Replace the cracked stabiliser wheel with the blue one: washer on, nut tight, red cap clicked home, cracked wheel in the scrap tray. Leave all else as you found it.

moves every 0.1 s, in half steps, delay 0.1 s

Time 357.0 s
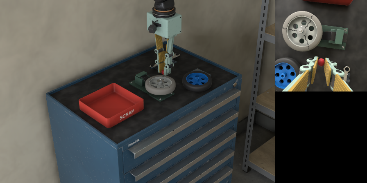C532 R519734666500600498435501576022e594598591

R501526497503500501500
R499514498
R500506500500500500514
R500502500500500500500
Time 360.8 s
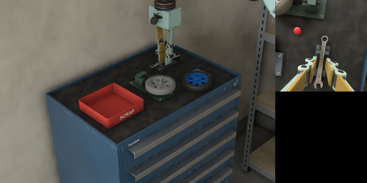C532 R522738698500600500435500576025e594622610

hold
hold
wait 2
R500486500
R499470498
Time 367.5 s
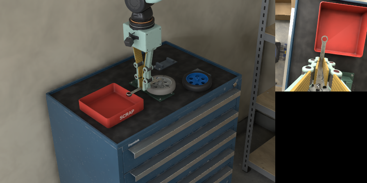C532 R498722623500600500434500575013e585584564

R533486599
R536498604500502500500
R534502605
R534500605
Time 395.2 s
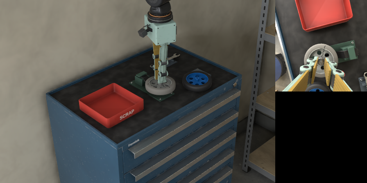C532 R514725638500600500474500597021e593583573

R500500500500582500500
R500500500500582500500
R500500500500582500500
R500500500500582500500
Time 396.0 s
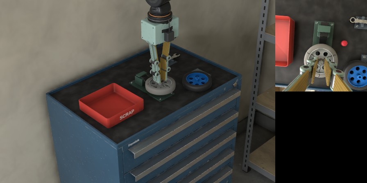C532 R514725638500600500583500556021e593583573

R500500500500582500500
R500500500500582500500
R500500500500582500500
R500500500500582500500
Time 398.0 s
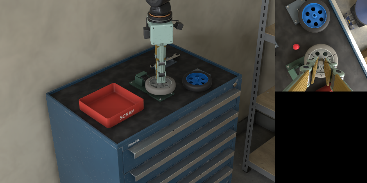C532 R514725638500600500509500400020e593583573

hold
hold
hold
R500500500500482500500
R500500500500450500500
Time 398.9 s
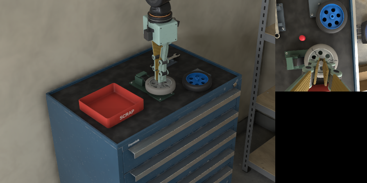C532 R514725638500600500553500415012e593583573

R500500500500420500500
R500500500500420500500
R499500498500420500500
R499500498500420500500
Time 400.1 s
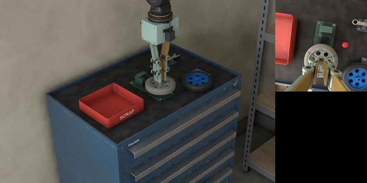C532 R514725638499600500569501572012e594583573

R502498499500420500500
R502498499500420500500
R502498499500420500500
R502498499499420498500
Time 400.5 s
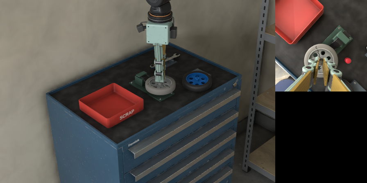C532 R514725638499600500516500599012e594583573

R502498499500420500500
R502498499500420500500
R502498499500420500500
R500498500499420498500
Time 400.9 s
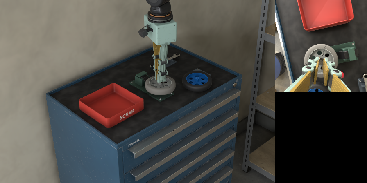C532 R514725638500600500457500590012e594583573

R500498500502420499500
R500498500500420500500
R500498500500420500500
R500498500500420500500
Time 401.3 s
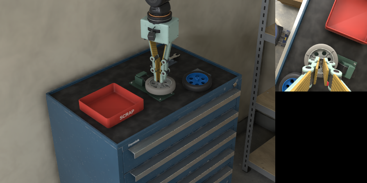C532 R514725638500600500413500550012e593583573

R500498500500420500500
R500498500500418500500
R500498500500420500500
R500498500500422500500
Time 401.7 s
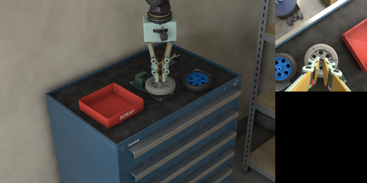C532 R514725638500600500400500491012e593583573

R500498500500434500500
R500498500500454500510
R500500500500474500509
hold
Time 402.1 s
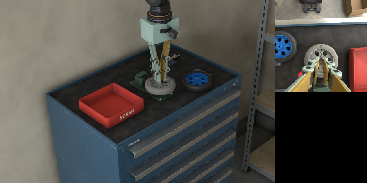C532 R514725638500600500416500446012e593583573

hold
hold
R500500500500524500500
R500500500500558500500
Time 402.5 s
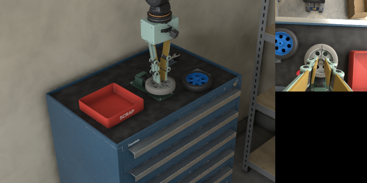C532 R514725638500600500418500442021e593583573

R500500500500578500500
R500500500500584500500
R500500500500582500500
R500500500500582500500
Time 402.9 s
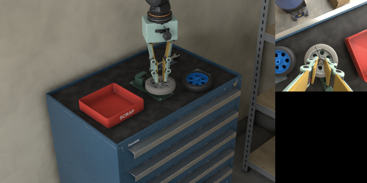C532 R514725638500600500400500490021e593583573

R500498500500582500500
R500498500500582500500
R500500500500582500500
R500502500502582499500
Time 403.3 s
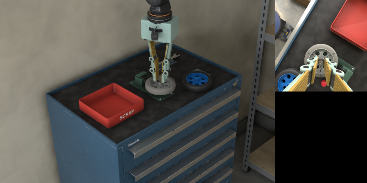C532 R514725638500600500413500549021e594583573

R500500500502582499500
R500498500500584500500
R500500500500584500500
R500500500500582500500
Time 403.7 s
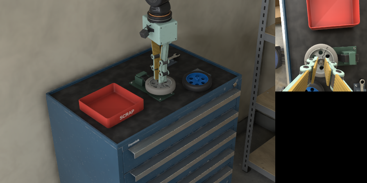C532 R514725638500600500458500591021e593583572

R500500500500580500500
R501500502500582500500
R500500500500582500500
R499500498500582500500
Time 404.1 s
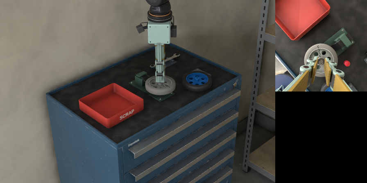C532 R514725638500600500519500598021e593583572

R500500500500582500500
R500500500500582500500
R500500500500582500500
R500498500500582500500
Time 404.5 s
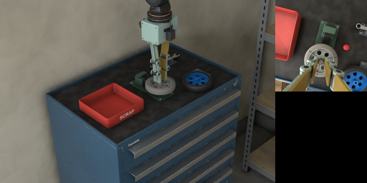C532 R514725638500600500572500569021e593583572

R500500500500582500500
R500500500500582500500
R500500500500582500500
R500500500500582500500
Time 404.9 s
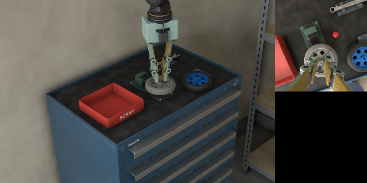C532 R514725638500600500599500514021e593583572

R500500500500582500500
R500500500500582500500
R500500500500582500500
R500500500500582500500
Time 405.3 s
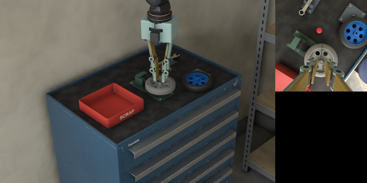C532 R514725638500600500589500454021e593583573

R500500500500582500500
R500500500500582500500
R500500500500582500500
R500500500500578500500
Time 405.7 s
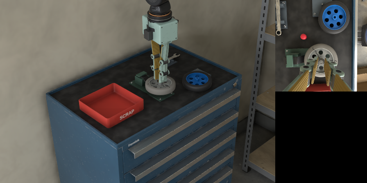C532 R514725638500600500545500411021e593583573

R500500500500550500500
R500500500500518500500
hold
hold
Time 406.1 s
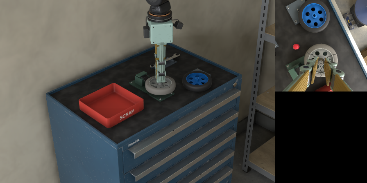C532 R514725638500600499509499400021e593583573

R500500500500500500479
hold
hold
hold
R500500500500496500500
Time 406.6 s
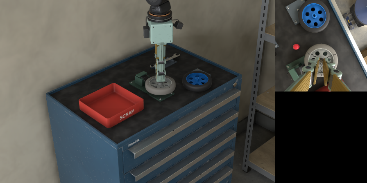C532 R514725638500600500509500400012e593583573

R500500500500468500500
R500500500500436500500
R500498500501422502500
R500498500500418500500
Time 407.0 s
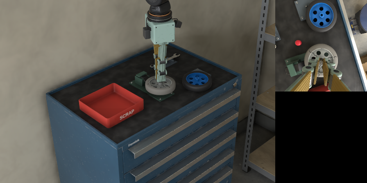C532 R514725638500600500532500405012e593583573

R500498500500418500500
R500498500500418500500
R500498500500418500500
R500498500500420500500
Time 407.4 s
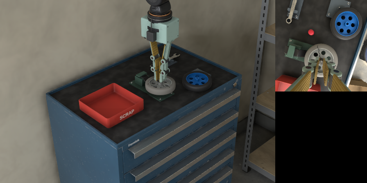C532 R514725638500600500581500441012e594583573

R500498500500418500500
R500498500500418500500
R500498500502418499500
R500498500500418500500
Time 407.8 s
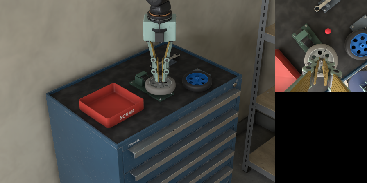C532 R514725638500600500600500499012e594583573

R500498500500418500500
R500498500500420500500
R500498500500420500500
R500498500500418500500
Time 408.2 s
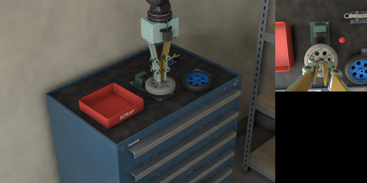C532 R514725638500600500582500557012e594583573

R500498500500418500500
R500498500500418500500
R500498500500418500500
R500498500501418502500
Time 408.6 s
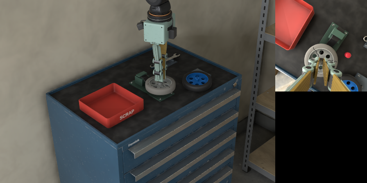C532 R514725638500600500534500594012e593583573

R500498500501418502500
R500498500500418500500
R500498500502418499500
R500498500502418499500
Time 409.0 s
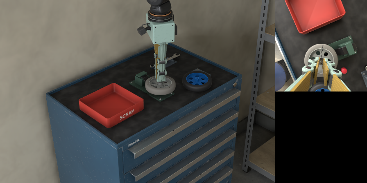C532 R514725638500600500474500596012e594583573

R500498500500420500500
R500496500500418500500
R500496500500418500500
R500496500500418500500
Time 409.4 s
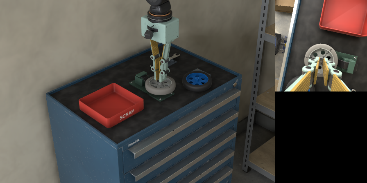C532 R514724638500600500423500564012e594583572

R500496500500418500500
R500496500500418500500
R500498500500420500500
R500502500500442500500
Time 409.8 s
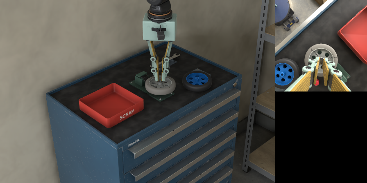C532 R514724638500600500400500507012e594582572

hold
R500500500500496500500
hold
hold
R500492500
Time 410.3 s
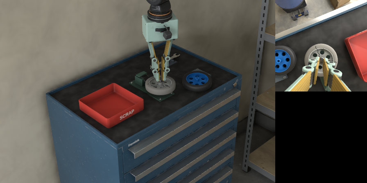C532 R514724638500600500402500481012e594582572

R502482499
R502472487500518500500
R503470473500540500500
R504476459500558500500
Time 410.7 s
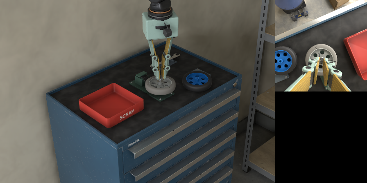C532 R514721637500600500401500486012e595581571

R506486450499566498500
R505494449499570498500
R506498448499572498500
R506502448497572499500
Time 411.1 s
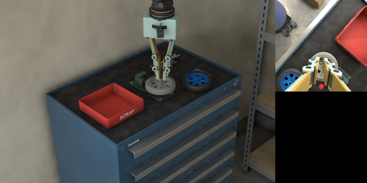C532 R515717628500600501406499533012e597575564

R505506449497572499500
R505520449497572499500
R506536450499570498500
R505558458499560498500
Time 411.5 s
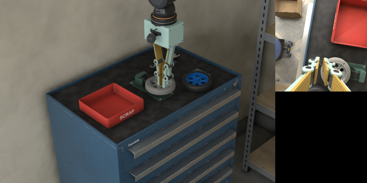C532 R516719617500600501437500577012e598571559

R504578467498546501500
R503580482498528501500
R502564492
R499542498501504502500
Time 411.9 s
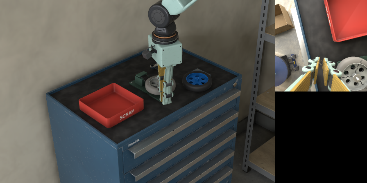C532 R517734609501600500467500594012e593575558

R500530500
R502518499
R502508499500500500510
R500502500500500500509
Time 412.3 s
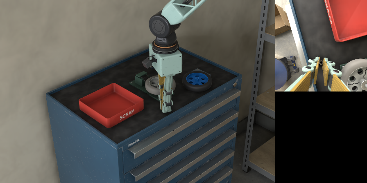C532 R517741609500600500469500595012e590578560

hold
hold
hold
hold
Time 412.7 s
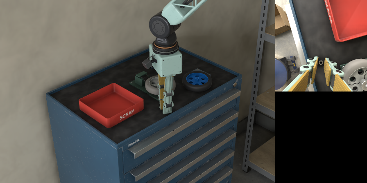C532 R517741609500600500469500595021e590578560

R500486500
R500466500500500500540
R499434498500500500540
R500416500500502500540
R500410512500518500540
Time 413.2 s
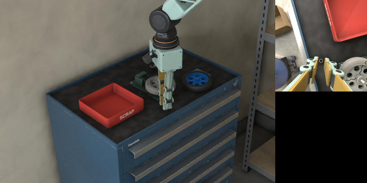C532 R517734609500600500469500595023e593574558

R497422527500536500540
R493452543497556499540
R494480552497572499540
R492498558499580498540
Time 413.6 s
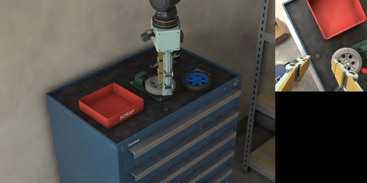C532 R517718614499600501493499600079e599569557

R493502555500580500540
R494506557500578500535
R494512557500578500500
R491522556503576501500
